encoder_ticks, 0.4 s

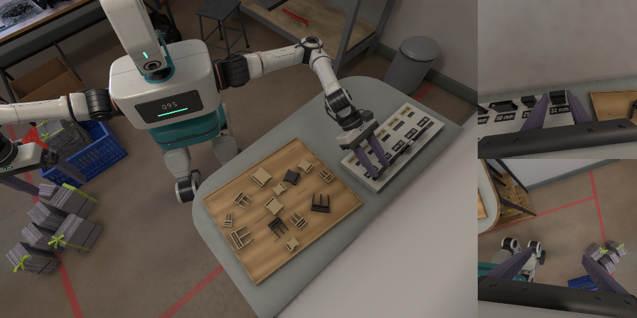R joints 154 66 -116 106 -56 115 -138, 330 -350 232, 0 0 -100, 0 -100 0, 128. L joints 121 108 -115 116 -130 56 44, 468 605 68, 72 36 -60, 45 -90 0, 47. Torso joints 175. Base. Camera 746 157 833, -50 2 -87, 23 97 -11
3805,2797,723,3256,1410,3354,477,128,3428,3278,739,3365,564,2688,2549,47,175,0,0,2048

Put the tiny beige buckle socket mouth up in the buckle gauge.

3804,2798,723,3257,1410,3354,477,128,3458,3287,737,3377,574,2717,2532,54,175,0,0,2048
